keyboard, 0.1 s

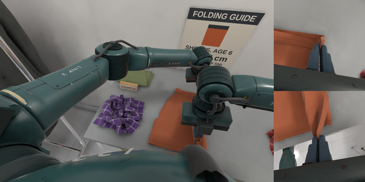R 194 396 179, 18 98 -5, 94 -19 -27, 3. L 302 444 437, 41 88 24, 89 -33 -31, 4. Base. Head 22 48. Camera 1318, 0 74 67, 100 0 0

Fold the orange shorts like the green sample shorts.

R> a3 f2 w1 L> a2 f1 w1 x1
